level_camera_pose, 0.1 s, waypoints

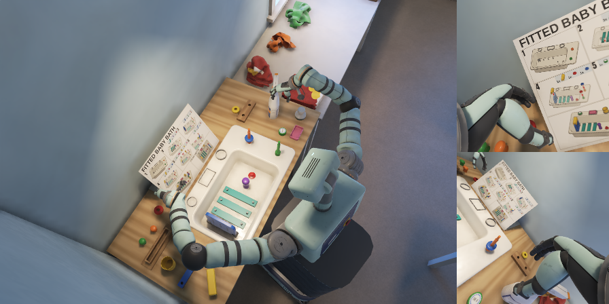R 153 1203 911, 0 100 0, -94 0 33, 57, tips 12 5 105, 18 74 106, 3 74 106. L -391 1368 516, 6 94 35, 98 1 -21, 60, tips 13 -3 104, 18 -75 105, 3 -76 105. Base. Camera 1597, -7 88 47, 100 8 0
R538801478500600500406500533057t500500500i500500500m500500500 L402842379506594535598501479060t500500500i500500500m500500500 B500500500

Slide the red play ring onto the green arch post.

R538801478499600500406500533056 L395851375495592539600502507060 B500500499
